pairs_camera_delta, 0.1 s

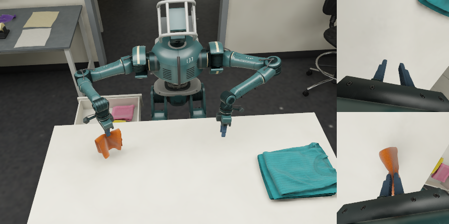R -317 111 1723, 3 69 72, -54 -59 60, 8. L 292 109 1772, -4 86 50, 1 50 -86, 33. Base. Camera 2281, -4 -70 -71

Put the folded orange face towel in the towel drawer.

R: position x=-39 y=+1 z=+3 rotation rx=+0.3 ry=+4.8 rz=+5.2 grip=-3 | L: position x=+0 y=+0 z=+0 | base forward=+0 left=+0 turn_left=+0.0
